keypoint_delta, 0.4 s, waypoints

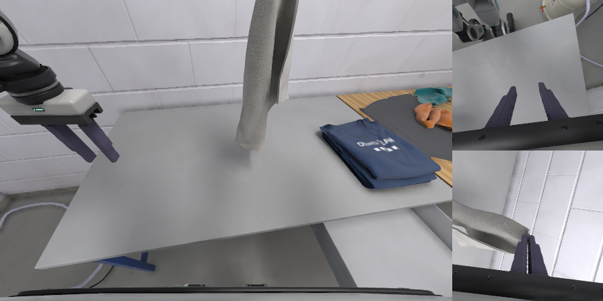R 95 -36 403, -30 51 81, -17 -86 48, 4. L -317 295 245, 0 100 0, -100 0 -1, 50. Base. Head 0 48. Camera 1326, 0 74 67, 100 0 0

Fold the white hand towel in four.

R455501516473496490472504484 L500500500 B500500500 E505498
